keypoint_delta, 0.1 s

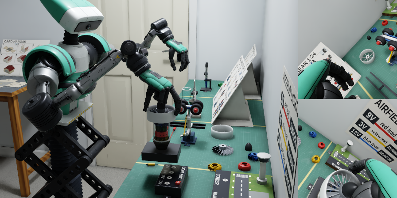R 33 370 1100, -1 100 0, 95 1 -31, 90, tips 16 -7 124, 24 98 125, 6 98 126, -10 43 56, -22 42 51. L 129 349 1640, 1 100 -1, -87 1 49, 17, tips 16 -31 124, 24 -63 125, 6 -63 125, -9 -40 66, -21 -39 59. Base. Camera 617, -1 29 96, 100 2 0

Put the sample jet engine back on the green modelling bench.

R517502530515501494487501505t501527503i499485502m500486500r500499501l500500500 L500500501495500501503500497t500500501i500499500m500501500r500500500l500500500 B500500500
